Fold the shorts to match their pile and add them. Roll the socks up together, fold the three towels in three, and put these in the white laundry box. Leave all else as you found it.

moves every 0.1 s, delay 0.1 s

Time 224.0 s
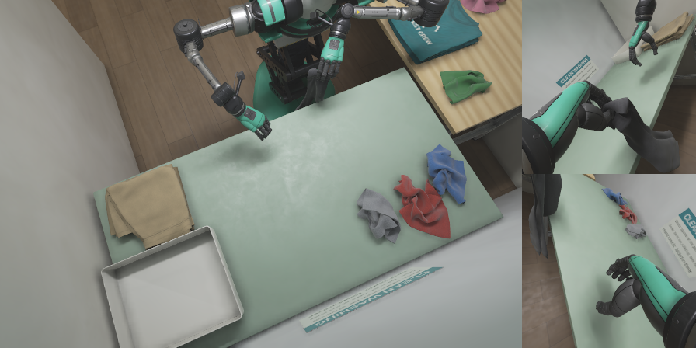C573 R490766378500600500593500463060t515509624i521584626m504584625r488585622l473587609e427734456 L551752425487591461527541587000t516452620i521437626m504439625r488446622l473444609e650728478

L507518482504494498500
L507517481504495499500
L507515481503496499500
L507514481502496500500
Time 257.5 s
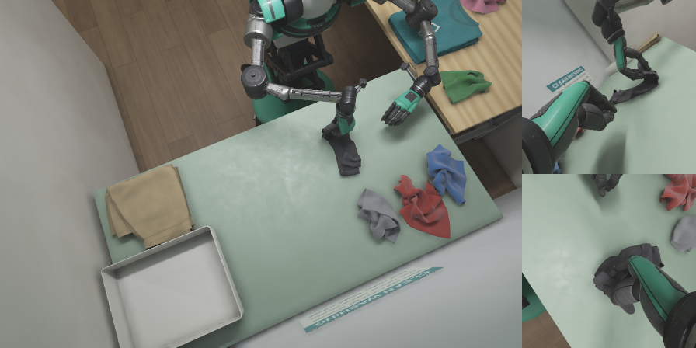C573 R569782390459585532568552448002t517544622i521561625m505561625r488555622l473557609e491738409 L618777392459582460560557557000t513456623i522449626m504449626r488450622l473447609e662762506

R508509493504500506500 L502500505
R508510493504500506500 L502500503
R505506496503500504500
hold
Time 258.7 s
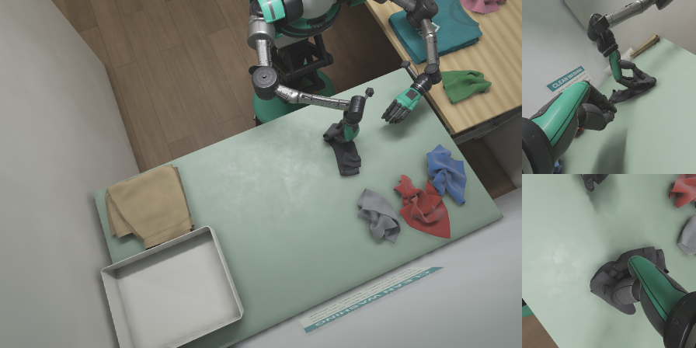C573 R573786386456584533566555449002t517544622i521561625m504561625r488555622l473557609e497739409 L619777394459582461560557557000t513456623i522449626m503449625r488450622l473447609e662762507

R501501499491500487500t498486503i500503500m500504500r500508500l500506500 Li500501500
R501501500491500487500t498484503i500504500m500505500r500509500l500507500
R501501500491500488500t499485503i500505501l500506500
R501501500491500488500t500494500i500502500m500501500r500502500l500504500 Li500501500
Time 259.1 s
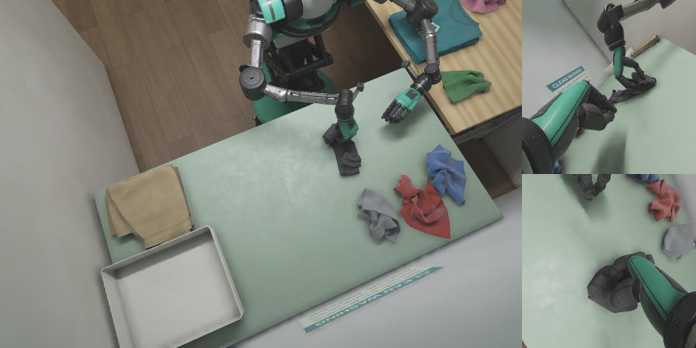C573 R575787385471593522574536444011t516536623i521562625m504563625r488562621l473563609e486741410 L619777394459582461560557557000t513456623i522449626m503449625r488450622l473447609e662762507

R501501500492500489500t500494500i500506500m500505500r500506500l500507500
R502501499493500491500t500494500i500507500m500507500r500508500l500508500
R502501499494500492500t500495500
R502501499494500492500r500503500
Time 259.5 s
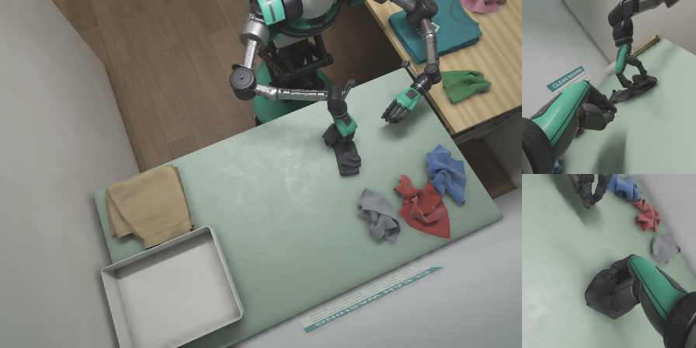C573 R576788385488599509579515440031t515524625i521570625m504570625r488570622l472572610e478744411 L619777394459582461560557557000t513456623i522449626m503449625r488450622l473447609e662762507

R501501500494500492500
R501502500494500492500t500499500i500501500m500501500r500501500l500501500
R501502499494500492500t500496500i500504500m500504500r500503500l500504500
R500502500494500492500
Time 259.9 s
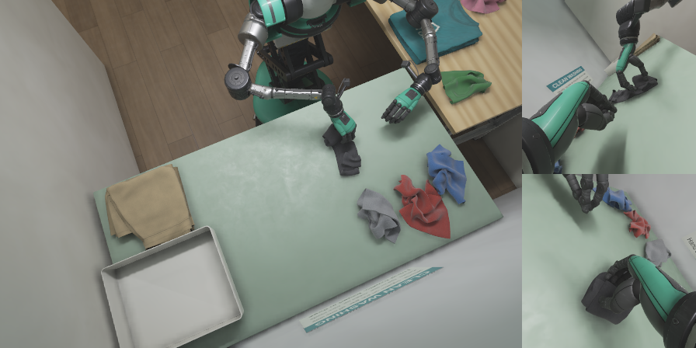C573 R577788384499600500579501439037t515521624i521573626m504573625r488574622l472575610e473746413 L619777394459582461560557557000t513456623i522449626m503449625r488450622l473447609e662762507

R500501500494500492500i500502500m500502500e487502505
R500501501495500493500
R500501501497500495500t501499500
hold
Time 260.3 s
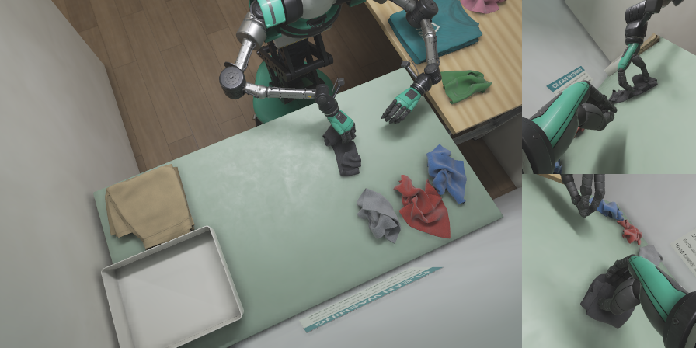C573 R578789383510599492579487440044t515517624i521576626m504576625r488576622l472579610e468747415 L619777394459582461560557557000t513456623i522449626m503449625r488450622l473447609e663762507

hold
Rt501500500
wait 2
R500500500l500501500
R499495500501502502500t501501500l500499500
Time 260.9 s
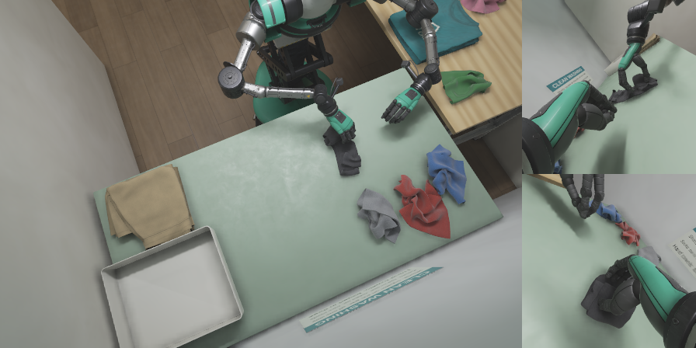C573 R578789383512599491579485440044t515517624i521576626m504576625r488576622l472579610e467747415 L619777394459582461560557557000t513456623i522449626m503449625r488450622l473447609e663762507

R498489500502504503500 Li500502500
R497487500503505503500t501501500
R495489501502506503500t500503500i500497500m500497500r500498500l500499500 Li499502499
R493491502501507502500t500506499i500496499m500498499r500494500l500494500
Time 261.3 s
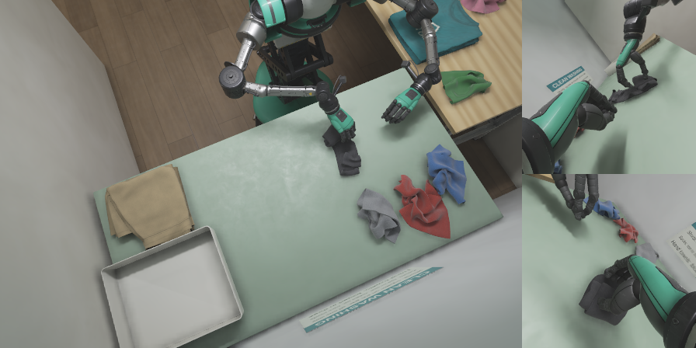C573 R577786383509599493576489436043t515518624i521576626m504576625r488576622l472578610e468746415 L619777394459582461560557557000t513456623i523449626m503449625r488450622l473447609e663762507

R490494504500509500500t500502500i500498500m500498500r500498500l500499500
R486496506499510499500t500506499i500496499m500499500r500496500l500495500
R484497507499510499500t500498500i500501500r500502500l500502500
R489498505499507500500 Li501499500
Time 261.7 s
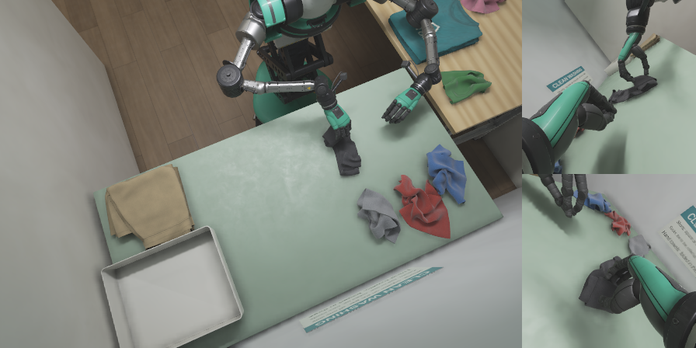C573 R572783385507599492567489426034t515523624i521571625m504573625r488572622l472574610e467745415 L619777394459582461560557557000t513457623i522451625m503449625r488450622l473447609e663762507

Rr500502500
Lt501499499
hold
R499500501500499499500m500501500r500499500l500499500
